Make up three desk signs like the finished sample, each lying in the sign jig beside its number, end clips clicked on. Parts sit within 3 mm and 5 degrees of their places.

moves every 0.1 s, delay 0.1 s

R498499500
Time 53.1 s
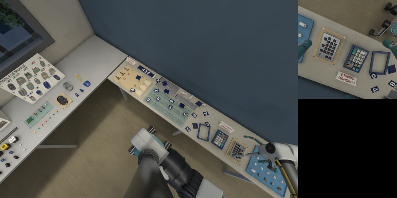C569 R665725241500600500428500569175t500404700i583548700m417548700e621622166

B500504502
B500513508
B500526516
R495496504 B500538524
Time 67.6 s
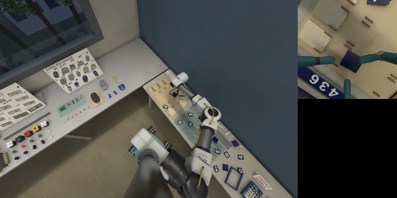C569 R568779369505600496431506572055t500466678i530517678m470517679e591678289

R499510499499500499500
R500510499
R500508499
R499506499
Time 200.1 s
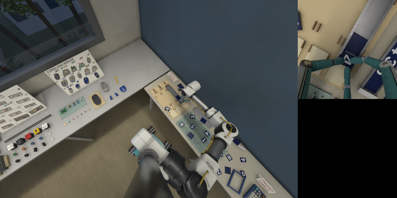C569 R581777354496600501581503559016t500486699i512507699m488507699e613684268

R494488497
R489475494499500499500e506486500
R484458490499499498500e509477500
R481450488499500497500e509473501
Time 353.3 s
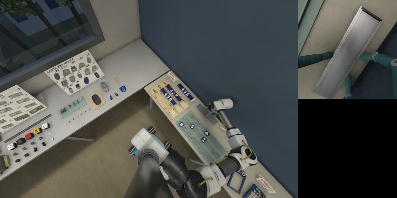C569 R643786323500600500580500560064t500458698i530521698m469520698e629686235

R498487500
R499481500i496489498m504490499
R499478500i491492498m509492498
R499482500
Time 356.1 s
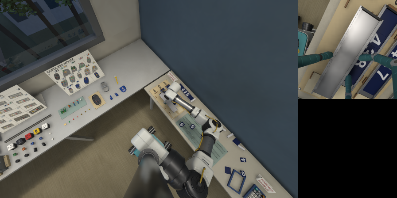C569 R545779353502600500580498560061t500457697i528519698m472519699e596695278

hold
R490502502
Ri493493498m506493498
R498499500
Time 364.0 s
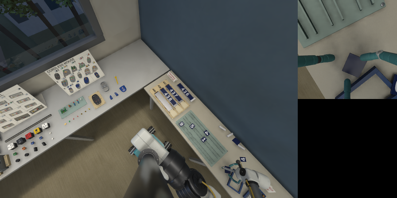C569 R659784204493600502594507467062t500463686i533518686m467519686e614656147

R496513501
R497513500
R497510500
R498508499t500502492i497499492m503498492
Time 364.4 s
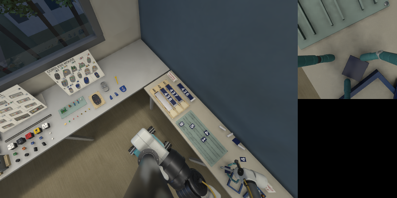C569 R658788204494600503594507468062t500463686i533518686m467519686e615657148

R498506500t500502497i497499499m502499499
R499506500t500504499i494497499m506497499
Rt500504499i495497498m505497498
hold
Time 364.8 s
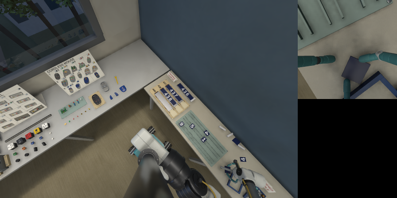C569 R659790204494600503594506468055t500466683i529516683m470516682e616658149

hold
R497500501
R497496501
R497492501
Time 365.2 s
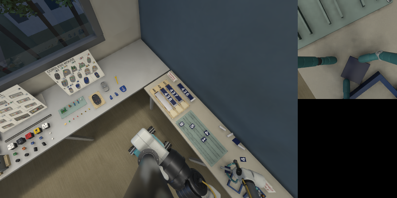C569 R659791204494600503594506468052t500469680i530515680m470515680e616658149

R498484500
R498479500
R499481499
hold
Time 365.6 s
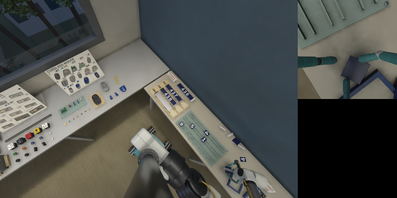C569 R658787204494600503594506468052t500469680i530515680m470515680e615657148

R499495501
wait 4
R498498500
hold
hold
hold
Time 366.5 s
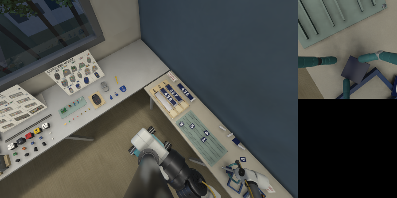C569 R658785204494600503594507468052t500469680i530515680m470515680e614656147

R488494513500493499500
R477489527501485499500
R463486545501472498500
R454486556502462497500
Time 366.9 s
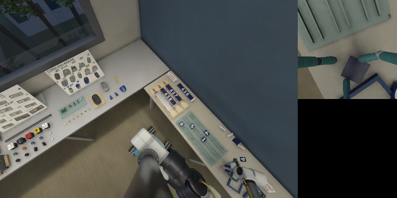C569 R654783209494600503597506477052t500469680i530515680m470515680e614656147

R450489561502454496500
R451490562503450496500
R453492558502448496500
R455493555502448497500e516518523
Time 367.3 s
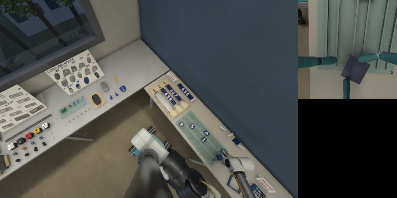C569 R638779230498600503594501533052t500469680i530515680m470515680e618661152

R457495552502448497500
R459495550502448496500
R460496548501447496500
R461497546501447496500
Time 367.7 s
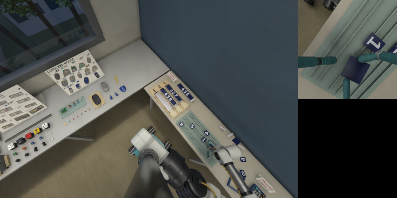C569 R627778245499600504566498575052t500469680i530515680m470515680e622666158

R462497546500447496500
R463498545500448496500
R463498545500448496500e514520542
R463499544500448496500e513518544
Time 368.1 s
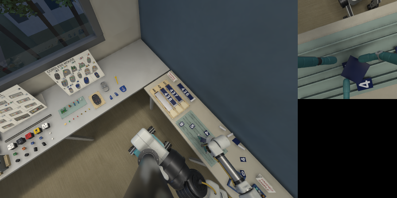C569 R615778259502600504513496599052t500469680i530515680m470515680e627674170

R463499545500447495500
R463500545499447495500
R463500545499447495500
R462500546498448495500
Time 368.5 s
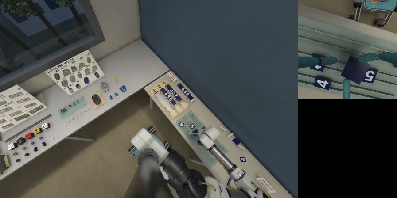C569 R604778274504600505455497589052t500469680i530515680m470515680e631680186

R461501547498448495500e506510561
R461501548498448495500
R460503549497448495500
R458503550497448495500
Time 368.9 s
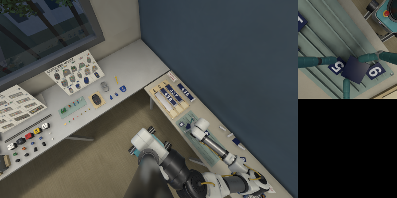C569 R592779288506600506413502550052t500469680i530515680m470515680e633685206

R455504554497447495500
R453505558497448495500
R450507561497449495500e477498583
R450509562497453495500e471496582
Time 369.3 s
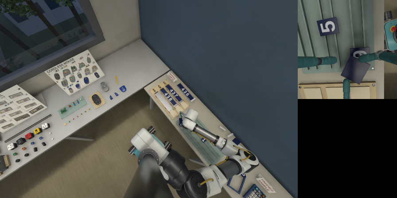C569 R578781306508600506401508493052t500469680i530515680m470515680e630687231

R455510554497462496500
R464510543498472497500
R478507526
hold
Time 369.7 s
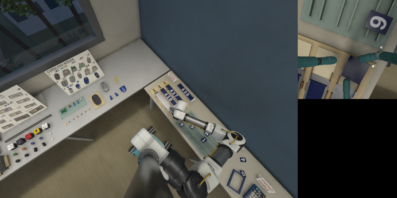C569 R565784322510599506412512453052t500469680i530515680m470515680e621686254

R496501504
R498500500501499500500
hold
R499499500
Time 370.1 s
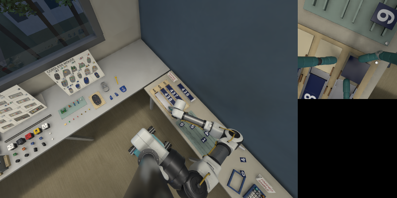C569 R564785324510599507414512450052t500469680i530515680m470515680e619687258

hold
R499501500499500502500
R499504500497499505500
R499506501497499506500
R499506501
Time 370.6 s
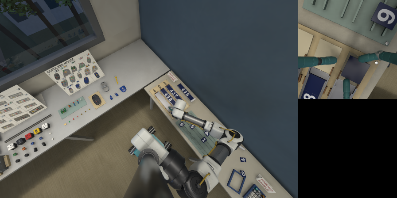C569 R564786324508599506414510449052t500469680i530515680m470515680e619687257

R499504501
R500502501
R500501501501500498500
R499501500504500494500
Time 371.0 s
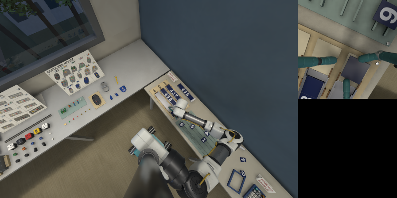C569 R564787324504600504414506449052t500469680i530515680m470515680e619687257

R498500499505500493500
hold
R498499499502500497500t500500501i496500500m504499500
R499498500t500497505i499502505m501501505
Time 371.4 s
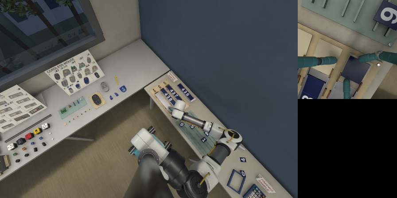C569 R564788325510599508415513449052t500469680i529515680m470515680e619688257

R499496500t500493510i503504510m497503510
R499495500t500493509i505505510m496504509
R499495500i505505509m495505508
R499494499i506505507m494505506
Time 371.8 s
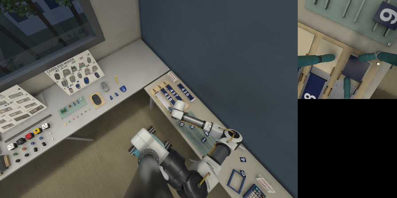C569 R564786325511599509415514449058t500462690i530516687m470517688e619687258

R499493498502500502500i507506505m494504504
R499493497504499504500i508506503m495503502
R499494496507499507500m499501499
R500496496508499509500i500500499m502499498
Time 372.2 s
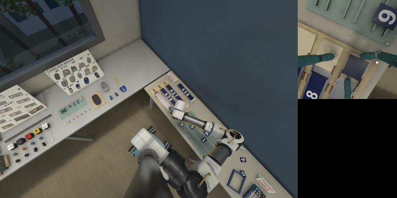C569 R564784324509599510415513449069t500461691i536521694m463521694e621686256

R496498499508499509500i497498498
R491500507i497497498
R486501513m501499499
R484500517
